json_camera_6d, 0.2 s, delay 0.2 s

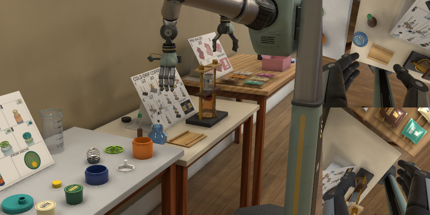R 360 -334 2508, 1 96 28, 99 -5 14, 100, tips 0 -59 145, 23 58 147, 0 58 147, -23 57 147. L 37 -101 1959, 2 96 28, 25 -27 93, 81, tips 0 50 145, 23 -48 147, 0 -48 147, -23 -48 147. Base. Camera 732, -1 -96 -29
{"right": {"position": [0.360, -0.334, 2.508], "rotation": [-0.145, -0.276, 0.950, 0.989, -0.054, 0.135], "gripper": 0.100, "thumb": [0.000, -0.059, 0.145], "index": [0.023, 0.058, 0.147], "middle": [0.000, 0.058, 0.147], "ring": [-0.023, 0.057, 0.147]}, "left": {"position": [0.037, -0.101, 1.959], "rotation": [-0.967, -0.054, 0.248, 0.253, -0.272, 0.928], "gripper": 0.081, "thumb": [0.000, 0.050, 0.145], "index": [0.023, -0.048, 0.147], "middle": [0.000, -0.048, 0.147], "ring": [-0.023, -0.048, 0.147]}, "base": [0.000, 0.000, 0.000]}

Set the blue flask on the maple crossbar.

{"right": {"position": [0.359, -0.334, 2.508], "rotation": [-0.145, -0.276, 0.950, 0.989, -0.054, 0.135], "gripper": 0.100, "thumb": [0.000, -0.059, 0.145], "index": [0.023, 0.058, 0.147], "middle": [0.000, 0.058, 0.147], "ring": [-0.023, 0.058, 0.147]}, "left": {"position": [-0.010, -0.008, 1.915], "rotation": [-0.994, -0.022, 0.107, 0.109, -0.279, 0.954], "gripper": 0.082, "thumb": [0.000, 0.050, 0.145], "index": [0.023, -0.049, 0.146], "middle": [0.000, -0.049, 0.147], "ring": [-0.023, -0.049, 0.146]}, "base": [0.000, 0.000, 0.000]}
